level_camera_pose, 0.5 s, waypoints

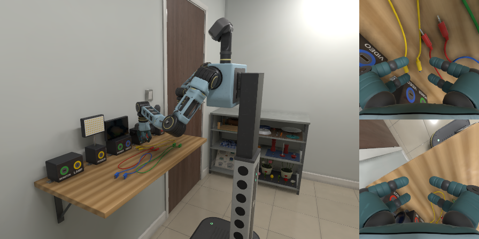R 13 371 1519, 0 100 0, 55 0 -83, 33, tips 19 -24 109, 19 24 109, -19 24 109, -19 -24 109. L -213 430 1234, 1 100 0, 44 0 -90, 33, tips 19 24 110, 19 -25 110, -19 -25 110, -19 25 110. Base. Camera 472, 0 22 97, 100 0 0
R503593630500600500555500417033t500500500i500500500m500500500r500500500 L447607558501600500544500410033t500500500i500500500m500500500r500500500 B500500500

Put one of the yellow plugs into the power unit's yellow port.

R503593630500600500555500417032 L446618559499600501549501413015t500489495i500514493m500514493r500486493
